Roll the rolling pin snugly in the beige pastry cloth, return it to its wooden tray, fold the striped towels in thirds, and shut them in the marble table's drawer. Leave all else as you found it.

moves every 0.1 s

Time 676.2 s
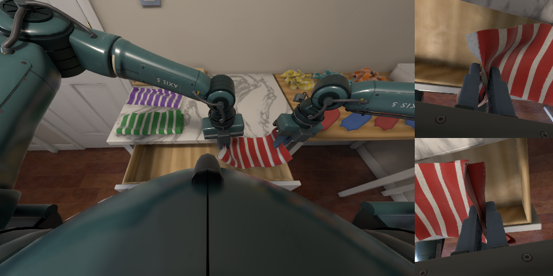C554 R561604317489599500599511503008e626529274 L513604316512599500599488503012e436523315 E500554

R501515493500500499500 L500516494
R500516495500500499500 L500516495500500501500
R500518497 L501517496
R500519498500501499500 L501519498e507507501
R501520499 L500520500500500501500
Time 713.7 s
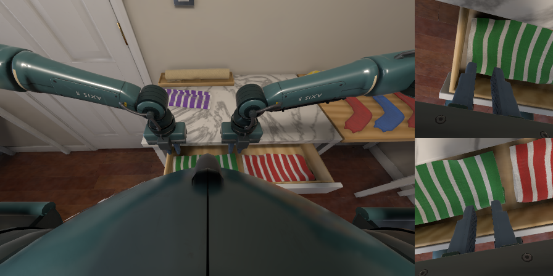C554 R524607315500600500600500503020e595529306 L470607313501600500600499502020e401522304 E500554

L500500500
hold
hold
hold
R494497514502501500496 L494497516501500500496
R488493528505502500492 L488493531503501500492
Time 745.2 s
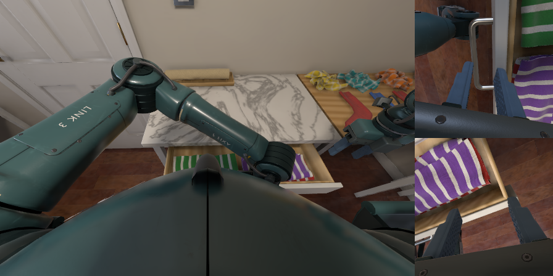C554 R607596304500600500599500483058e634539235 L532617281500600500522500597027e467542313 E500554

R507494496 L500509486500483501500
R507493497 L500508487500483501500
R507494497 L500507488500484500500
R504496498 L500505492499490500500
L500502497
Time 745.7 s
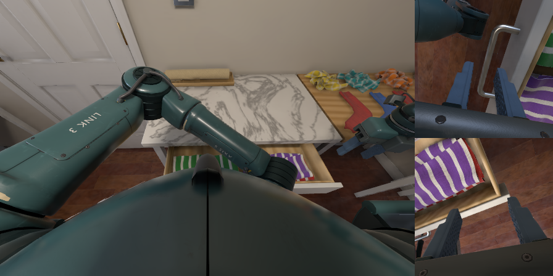C554 R610594303499600500599500483058e634540232 L532621276500600500498500600027e469545311 E500554

R500500500
hold
L500501500
L500506501
L501512502
L502515503
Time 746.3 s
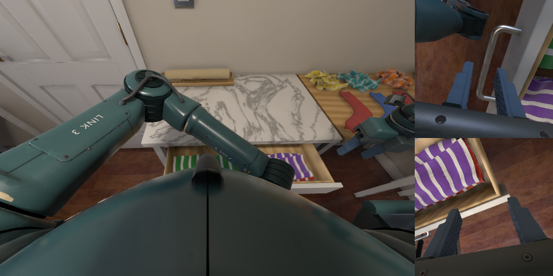C554 R610594303500600500599500483058e634540232 L532624276500600500498500600027e470547311 E500554

L501516502
L501516502
L501516502e500515497
L501515501e497519497
L500514501e496518497
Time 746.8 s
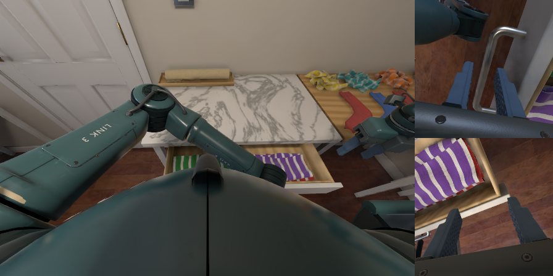C554 R610594303500600500599500483058e634540232 L533633277500600500498500600027e470554310 E500554

L500513501e496516497
L500513501e498516496
L500514500e497516496
L500513499e497515496
L500508500
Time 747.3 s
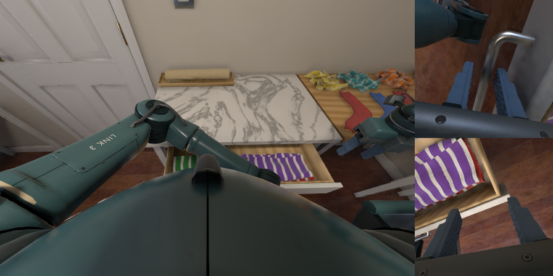C554 R610594303500600500599500483058e634540232 L533640277500600500498500600027e468562308 E500554

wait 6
L500500499
hold
hold
hold
L500500500500499500473
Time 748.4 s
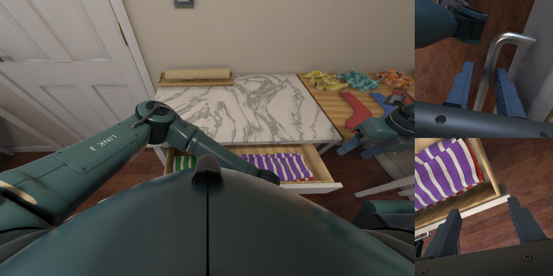C554 R610594303500600500599500483058e634540232 L533640277500600500498500600027e468563307 E500554

hold
hold
hold
hold
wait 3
L500500500501501499500
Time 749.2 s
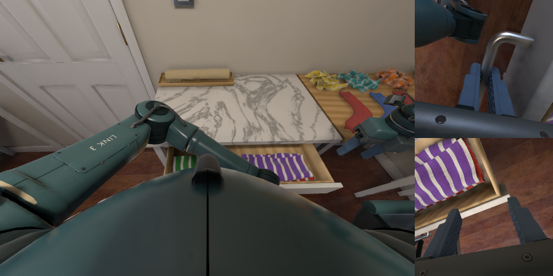C554 R610594303500600500599500483058e634540232 L533640277500600500497500600011e468562307 E500554

L500500504502501500500
L500500507503501500500
L500500511504501500500
L500500517506500500500
L500500523509500500500
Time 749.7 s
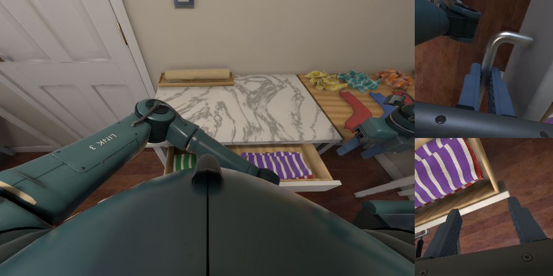C554 R610594303500600500599500483058e634540232 L533640280500600504498496600011e468562308 E500554

L500500526511500500500e498499501
L500500527511500500500e496507499
L500500526511500500500
L500501526511500500500
L500501526511501500500
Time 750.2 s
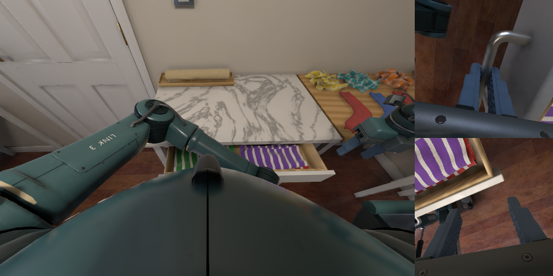C554 R610594303500600500599500483058e634540232 L532639291499598521498478598011e468562308 E500554

L500501527511501500500e499501500
L500500528513500500500e497506499
L500500528514500500500e499504499
L500500529515500500500
L500500529515500500500
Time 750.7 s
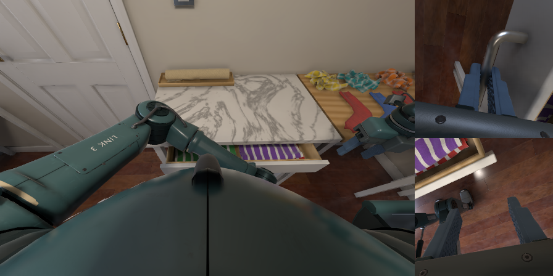C554 R610594303500600500599500483058e634540232 L532639303499591541498458591011e468563308 E500554

L500500529515500500500
L500499529515500500500
L500499529515500500500
L500499529515500500500e501503498
L500499527514500500500e499511496
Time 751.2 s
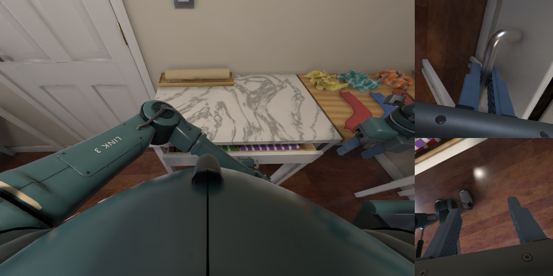C554 R610594303500600500599500483058e634540232 L532639314499579562498438579011e470562307 E500554

L500499525513500500500
L500499524513500500500
L499498524513500500500
L499498523513500500500
L499498522512499501500
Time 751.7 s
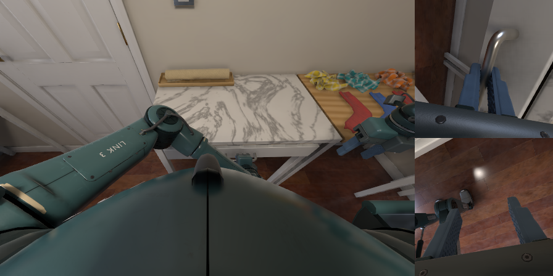C554 R610594303500600500599500483058e634540232 L532638324499564577499423564011e472564305 E500554

L500499516508499500500
L500499510
L500499506502500500500
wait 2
L500499509502500500500
L500499512503500500500
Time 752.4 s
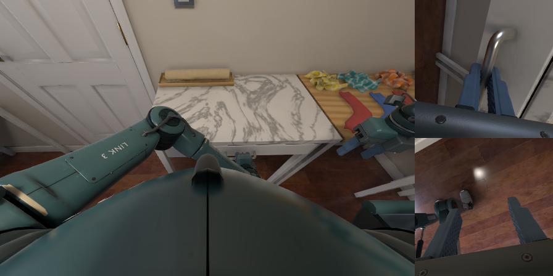C554 R610594303500600500599500483058e634540232 L532638326498561579499421561011e473565305 E500554

L500499514504500500500
L499499514504500500500
L499499514504500500500
L499499514504499500500
L499500512
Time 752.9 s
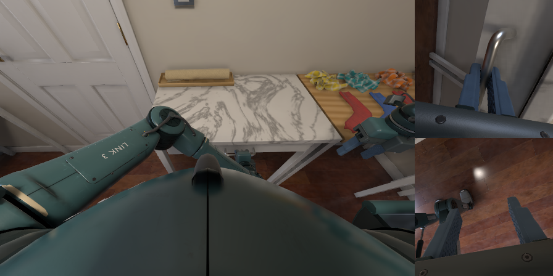C554 R610594303500600500599500483058e634540232 L532638330498557582499418557011e473565305 E500554

L500500510
L500500509
L499500510
L499500511
L499500512
L499500513
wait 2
L499500510
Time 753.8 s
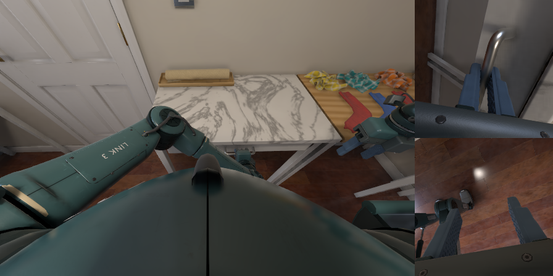C554 R610594303500600500599500483058e634540232 L532638331498557582499418557011e473564305 E500554

L500500507
L500500504
L500500501
hold
hold
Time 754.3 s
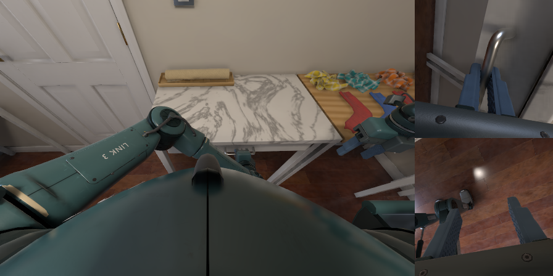C554 R610594303500600500599500483058e634540232 L531638331498557582499417557011e473565304 E500554

L500500501501500500521
hold
hold
hold
hold
hold
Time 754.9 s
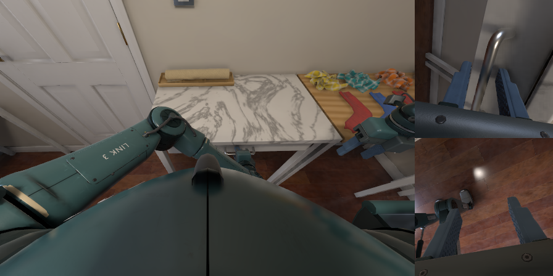C554 R610594303500600500599500483058e634540232 L531638331498556583499417556032e473565304 E500554

L500496494
L500493489
L500491487
L500491487
L500492487
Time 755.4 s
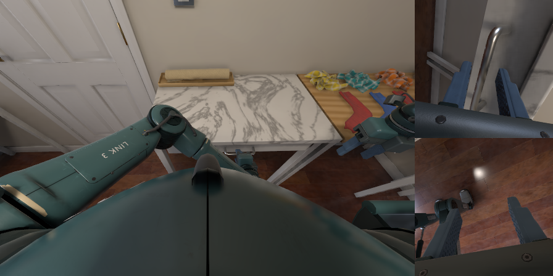C554 R610594303500600500599500483058e634540232 L531634325498556583499417556032e474564305 E500554

L500492488
L499491488
L496489488499500500505
L492488488494503502500
L488488488488506505506
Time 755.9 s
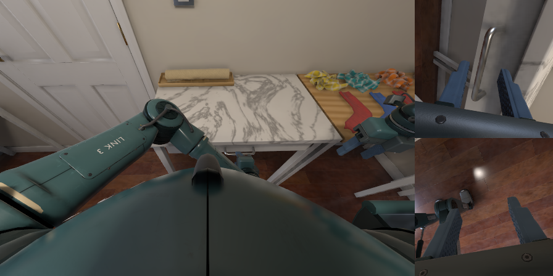C554 R610594303500600500599500483058e634540232 L529628319499561580502420561041e473561306 E500554

L484487488485507506500
L482485488485507506504
L481484488485507507500
L481484488485507507505
L480485488485507506500
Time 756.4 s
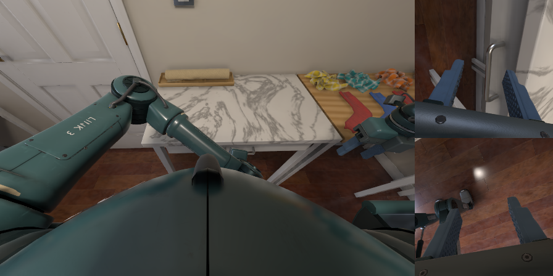C554 R610594303500600500599500483058e634540232 L519620312500580560520442579050e460551313 E500554

L479485488485507506500
L477486489487509506500
L477486490489512505503
L475487490490513504500
L473487491491513504500
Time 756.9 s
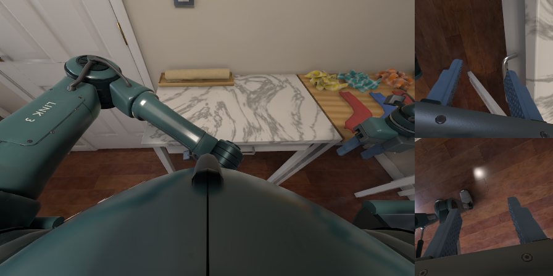C554 R610594303500600500599500483058e634540232 L507613306502592540540462583053e444542316 E500554

L473488491491513504500
L473487491490513504504
L473487491490513504500
L472487491491513504500
L473488491491514504500
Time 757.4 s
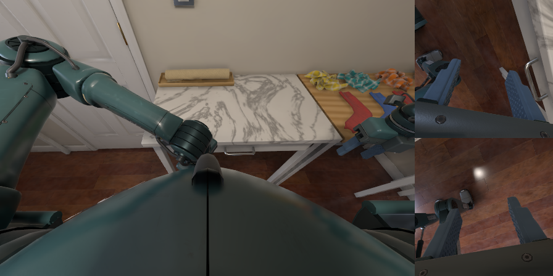C554 R610594303500600500599500483058e634540232 L494607302503597525560478577057e425534315 E500554

L473488491490513504503
L472487491490513504500
L473488492491512504500
L484492495495508503500
hold
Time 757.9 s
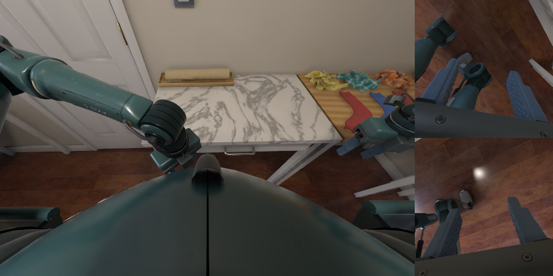C554 R610594303500600500599500483058e634540232 L481601297500600509576494564060e410529309 E500554

L500500500
hold
hold
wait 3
L499501501
hold
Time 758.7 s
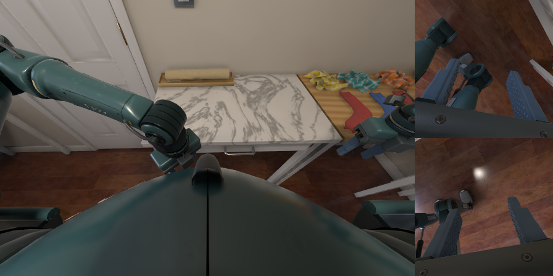C554 R610594303500600500599500483058e634540232 L481601297500600509576494564060e410529309 E500554

L500500500
hold
hold
hold
hold
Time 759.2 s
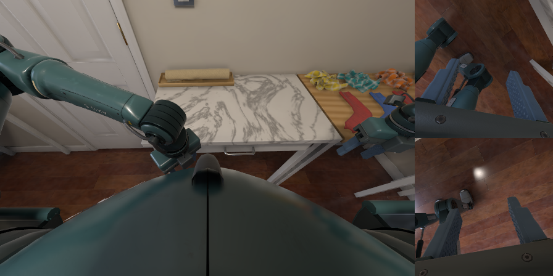C554 R610594303500600500599500483058e634540232 L481601298500600509576494564060e410529309 E500554

hold
hold
hold
hold
hold
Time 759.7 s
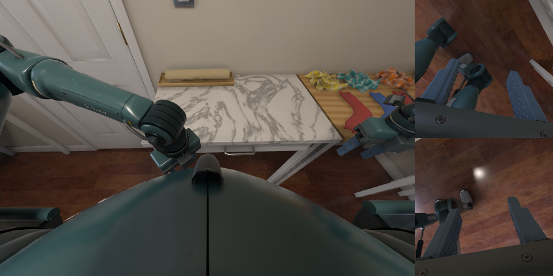C554 R610594303500600500599500483058e634540232 L481601298500600509576494564060e410529309 E500554

done
